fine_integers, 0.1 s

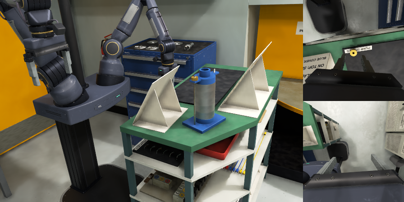R 343 -401 1217, 0 0 -100, 0 -100 0, 110. L 338 313 919, 0 -1 -100, 24 97 0, 48. Base. Camera 1024 -864 1453, -52 75 -42, 84 54 -7
34349,-40094,121721,-31411,19,31,11000,33825,31318,91941,3777,31168,-76,4816,0,0,0

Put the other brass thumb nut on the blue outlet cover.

34331,-40102,121722,-31415,18,22,11000,33813,31299,90790,3780,31189,59,4816,0,-3,1
